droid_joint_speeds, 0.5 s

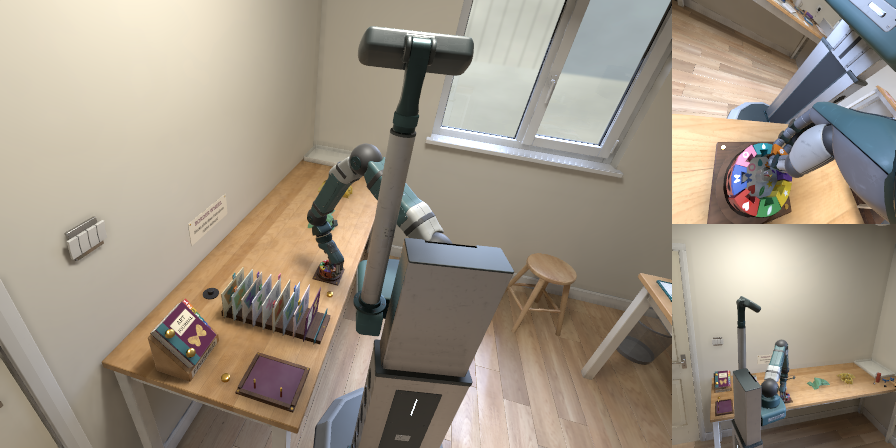R joints -48 53 101 60 -170, 334 271 48, 12 -2 -99, -77 -64 -8, 9, tips 15 32 124, 21 57 125, 4 55 125. Torso joints 701. Base. Camera -769 291 967, 84 0 -53, 5 -99 9

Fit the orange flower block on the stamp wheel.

[0.00, 0.01, -0.01, 0.00, 0.00, 1.00, 0.002, -0.013, 0.004, 0.000, 0.008, 0.003, -0.002, 0.006, 0.004, 0.000, 0.000, 0.000, 0.000]
